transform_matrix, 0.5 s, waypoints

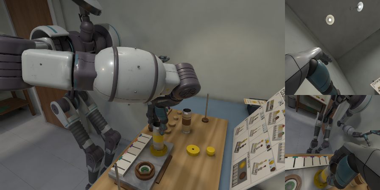R 645 -193 159, 0 -2 -100, -81 59 -1, 35, tips 21 29 153, 34 84 154, 9 84 154. L 477 313 249, 100 -1 -2, -2 9 -100, 119, tips 21 14 152, 30 -130 154, 6 -130 154. Base. Camera 876 -690 543, -47 79 -40, 87 49 -5
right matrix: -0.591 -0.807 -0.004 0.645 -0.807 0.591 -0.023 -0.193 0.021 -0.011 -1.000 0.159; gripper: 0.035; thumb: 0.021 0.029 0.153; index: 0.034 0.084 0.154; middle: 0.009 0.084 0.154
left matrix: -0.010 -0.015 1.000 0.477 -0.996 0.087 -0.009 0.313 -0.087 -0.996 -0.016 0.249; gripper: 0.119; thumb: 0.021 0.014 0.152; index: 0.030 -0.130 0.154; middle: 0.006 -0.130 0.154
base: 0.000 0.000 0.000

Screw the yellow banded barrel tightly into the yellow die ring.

right matrix: -1.000 -0.002 -0.003 0.644 -0.002 1.000 -0.008 -0.192 0.003 -0.008 -1.000 0.157; gripper: 0.020; thumb: 0.023 0.047 0.149; index: 0.033 0.076 0.153; middle: 0.008 0.075 0.151
left matrix: -0.009 -0.016 1.000 0.477 -0.996 0.087 -0.007 0.313 -0.087 -0.996 -0.016 0.249; thumb: 0.021 0.013 0.152
